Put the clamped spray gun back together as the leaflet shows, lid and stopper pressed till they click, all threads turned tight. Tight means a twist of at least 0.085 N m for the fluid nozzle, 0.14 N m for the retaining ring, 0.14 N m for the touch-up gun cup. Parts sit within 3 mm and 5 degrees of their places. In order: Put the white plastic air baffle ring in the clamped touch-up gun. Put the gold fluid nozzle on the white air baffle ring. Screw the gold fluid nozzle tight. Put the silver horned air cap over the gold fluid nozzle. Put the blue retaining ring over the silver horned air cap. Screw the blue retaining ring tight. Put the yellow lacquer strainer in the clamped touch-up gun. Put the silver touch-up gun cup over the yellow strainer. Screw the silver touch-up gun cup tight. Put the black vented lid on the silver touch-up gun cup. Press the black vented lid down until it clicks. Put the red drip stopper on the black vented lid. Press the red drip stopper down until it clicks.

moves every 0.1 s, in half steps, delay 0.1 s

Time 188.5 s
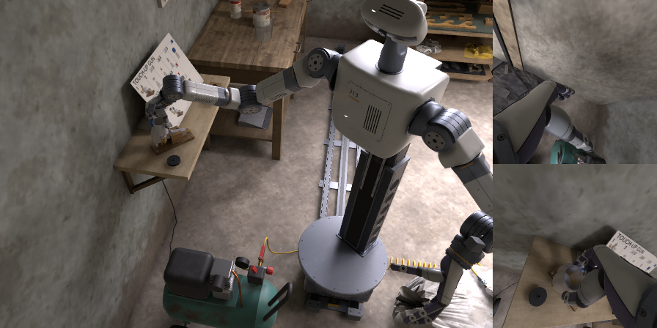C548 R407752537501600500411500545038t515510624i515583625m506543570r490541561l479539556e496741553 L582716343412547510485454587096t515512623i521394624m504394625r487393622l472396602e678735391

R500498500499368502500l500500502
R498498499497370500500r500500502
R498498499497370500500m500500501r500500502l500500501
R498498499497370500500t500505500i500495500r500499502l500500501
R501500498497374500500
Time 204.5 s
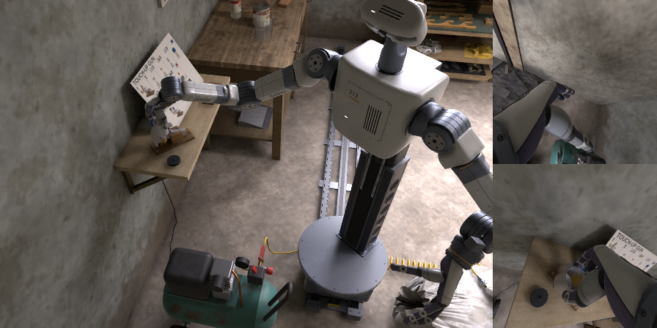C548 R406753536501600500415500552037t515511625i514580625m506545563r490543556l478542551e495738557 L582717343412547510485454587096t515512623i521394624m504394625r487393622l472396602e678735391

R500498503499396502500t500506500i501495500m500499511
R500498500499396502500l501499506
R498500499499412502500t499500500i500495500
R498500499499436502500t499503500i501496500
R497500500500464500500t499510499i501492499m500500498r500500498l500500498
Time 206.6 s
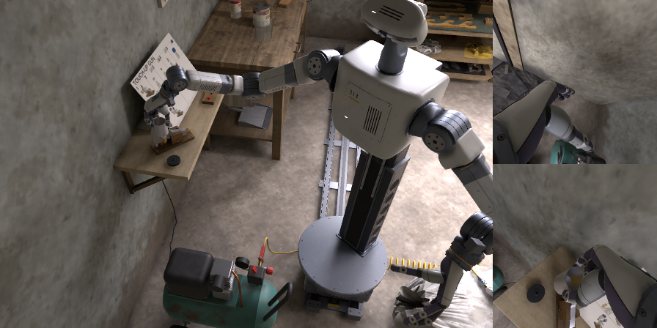C548 R406753536500600500400500492031t518514625i516573625m506545563r490542556l478542551e500736570 L582717343412547510485454587096t515512623i521394624m504394625r487393622l472396602e678735391

Rt499516498i500487497r500501500
R500502503500504500500
R501502508500514500500
R502500511501526498500
R502500511503542500500
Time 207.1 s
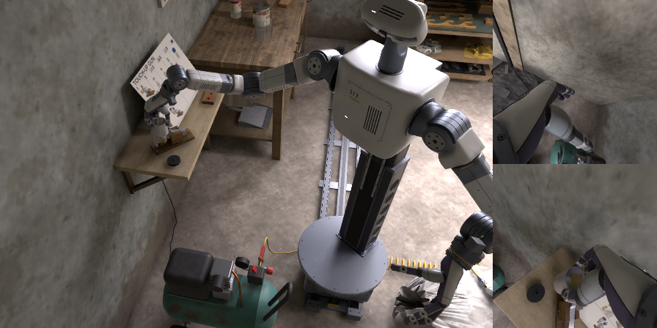C548 R406753536500600499400500493030t517514625i515574625m506545563r490543556l478542551e500736570 L583717343412547510485454587096t515512623i521394624m504394625r487393622l472396602e678735391

R501500508503548500500
R500500500500492500500t504515498
R500500497
hold
hold
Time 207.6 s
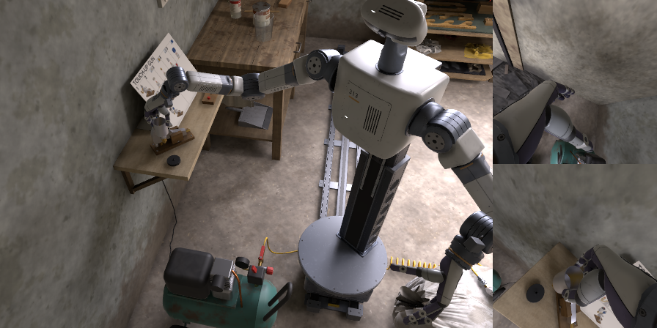C548 R407753537500600500400500502031t518514625i514575625m506545563r490543556l478542551e500736569 L582716343412547510485454587096t515512623i521394624m504394625r487393622l472396602e678735391

Rt499515498
R501500498498504499500
R502500501497514500500
R503500502499528502500
R503500502500546500500
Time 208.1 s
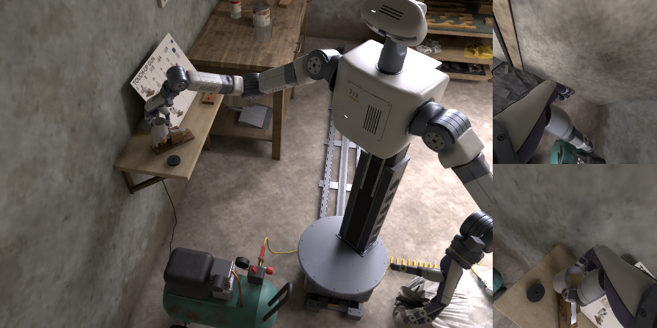C548 R407753537500600499400500505030t517515625i514575625m506545563r490543556l478542551e500737569 L582716343412547510485454587096t515512623i521394624m504394625r487393622l472396602e678735391

R502500501501562498500
R502500501501572498500
R500500500500480500500t509514498
hold
R504498508
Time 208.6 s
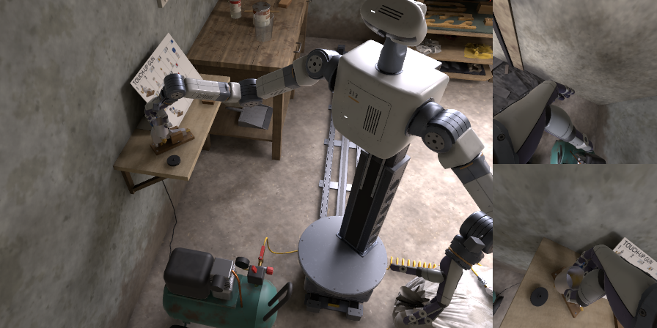C548 R406753536500600499407501536030t513516624i515575625m506545563r490543556l478542551e498738562 L582717342412547510485454587096t515512623i521394624m504394625r487393622l472396602e678735391

Rt498513498
hold
R502498501502504501500t495513498
R504498505502514501500
R504498508502530501500
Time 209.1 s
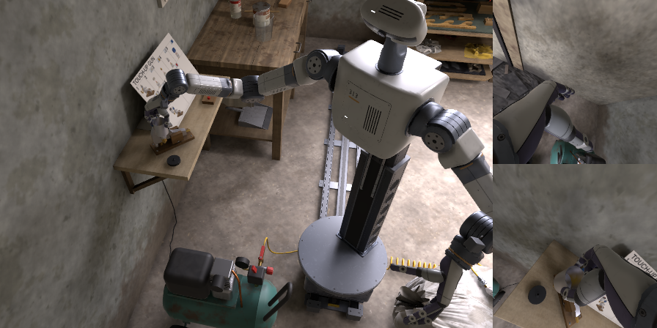C548 R407753536500600499402500521029t520516624i514576625m506545563r490543556l478542551e499738566 L582717343412547510485454587096t515512623i521394624m504394625r487393622l472396602e678735391

R503498507503546500500
R503498507503556500500
R504498508501562498500
R502498501500490500500t504513498
hold
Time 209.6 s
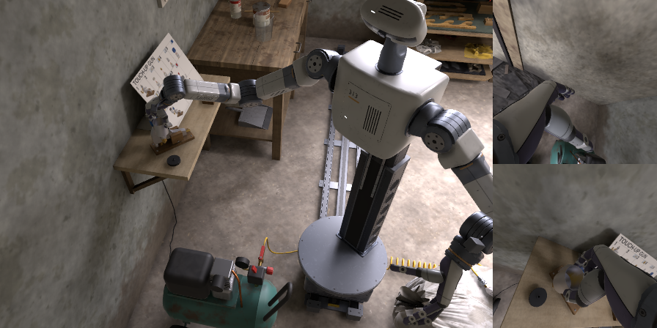C548 R407753537500600500416500554030t514515624i516576625m506545563r490543556l478542551e496738559 L582717343412547510485454587096t515512623i521394624m504394625r487393622l472396602e678735391

R501498498499468502500t506514499i501484497
Rt501514498
Rt499514498
R501498496500502500500
R501498498501512498500
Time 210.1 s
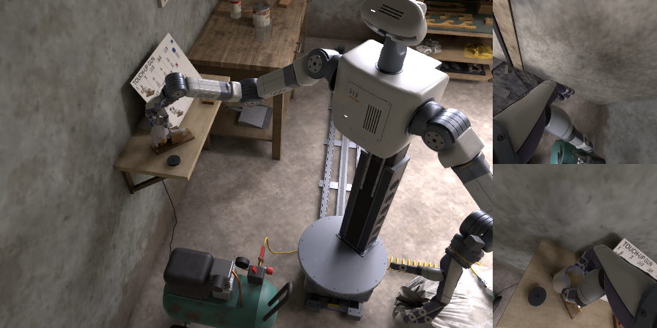C548 R407753537499600500409500540030t518515624i514576625m506545563r490543556l478542551e498738562 L582716343412547510485454587096t515512623i521394624m504394625r487393622l472396602e678735391

R501498498501524498500
R501498498501540498500
R502498497500552500500
R503498500500560500500
R503498500500490500500t508514498
